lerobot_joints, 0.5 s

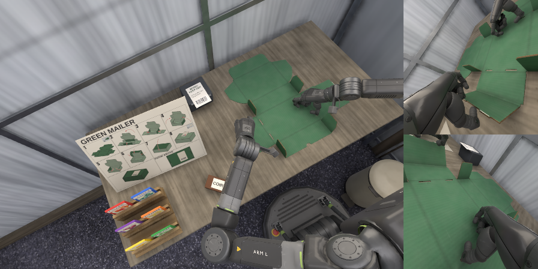R joints 60 43 -81 96 56 -44 31, 488 -113 -1, -8 12 -99, 86 51 -1, 29, tips 15 16 107, 16 78 107, 6 44 74, -10 40 66, -21 39 59. L joints 44 51 -54 109 46 -52 8, 500 193 67, 24 7 -97, -74 66 -14, 29, tips 15 -16 107, 16 -78 107, 6 -44 74, -10 -40 66, -22 -39 59. Torso joints 343. Base. Camera 179 430 1008, 39 -8 -92, -44 -89 -11
{"right_j1.pos": 60.4, "right_j2.pos": 42.9, "right_j3.pos": -81.4, "right_j4.pos": 96.5, "right_j5.pos": 56.2, "right_j6.pos": -44.1, "right_j7.pos": 30.8, "right_grip.pos": 30, "right_thumb_x.pos": 15.4, "right_thumb_y.pos": 16.5, "right_thumb_z.pos": 106.8, "right_index_x.pos": 16.2, "right_index_y.pos": 77.8, "right_index_z.pos": 107.4, "right_middle_x.pos": 6.4, "right_middle_y.pos": 43.6, "right_middle_z.pos": 74.5, "right_ring_x.pos": -9.9, "right_ring_y.pos": 39.6, "right_ring_z.pos": 65.8, "right_little_x.pos": -20.9, "right_little_y.pos": 39.2, "right_little_z.pos": 59.3, "left_j1.pos": 43.8, "left_j2.pos": 51.4, "left_j3.pos": -53.8, "left_j4.pos": 109.2, "left_j5.pos": 45.7, "left_j6.pos": -52.2, "left_j7.pos": 7.8, "left_grip.pos": 30, "left_thumb_x.pos": 14.6, "left_thumb_y.pos": -16.4, "left_thumb_z.pos": 106.7, "left_index_x.pos": 16.1, "left_index_y.pos": -77.8, "left_index_z.pos": 107.4, "left_middle_x.pos": 5.9, "left_middle_y.pos": -43.5, "left_middle_z.pos": 74.4, "left_ring_x.pos": -9.7, "left_ring_y.pos": -40.1, "left_ring_z.pos": 65.8, "left_little_x.pos": -21.6, "left_little_y.pos": -39.2, "left_little_z.pos": 59.3, "t1.pos": 343.0, "forward.pos": 0.0, "left.pos": 0.0, "turn_left.pos": 0.0}

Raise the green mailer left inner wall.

{"right_j1.pos": 59.5, "right_j2.pos": 42.7, "right_j3.pos": -81.7, "right_j4.pos": 96.1, "right_j5.pos": 55.3, "right_j6.pos": -43.1, "right_j7.pos": 31.1, "right_grip.pos": 32, "right_thumb_x.pos": 17.4, "right_thumb_y.pos": 14.5, "right_thumb_z.pos": 107.8, "right_index_x.pos": 15.9, "right_index_y.pos": 78.3, "right_index_z.pos": 107.7, "right_middle_x.pos": 6.5, "right_middle_y.pos": 43.7, "right_middle_z.pos": 74.5, "right_ring_x.pos": -9.9, "right_ring_y.pos": 39.7, "right_ring_z.pos": 65.8, "right_little_x.pos": -21.4, "right_little_y.pos": 39.7, "right_little_z.pos": 59.5, "left_j1.pos": 41.4, "left_j2.pos": 56.9, "left_j3.pos": -53.1, "left_j4.pos": 107.0, "left_j5.pos": 51.2, "left_j6.pos": -45.7, "left_j7.pos": 2.3, "left_grip.pos": 31, "left_thumb_x.pos": 16.9, "left_thumb_y.pos": -15.8, "left_thumb_z.pos": 107.2, "left_index_x.pos": 15.9, "left_index_y.pos": -78.3, "left_index_z.pos": 107.7, "left_middle_x.pos": 5.8, "left_middle_y.pos": -43.6, "left_middle_z.pos": 74.0, "left_ring_x.pos": -9.3, "left_ring_y.pos": -40.1, "left_ring_z.pos": 66.0, "left_little_x.pos": -21.3, "left_little_y.pos": -39.7, "left_little_z.pos": 59.5, "t1.pos": 342.5, "forward.pos": 0.1, "left.pos": 0.0, "turn_left.pos": 0.0}
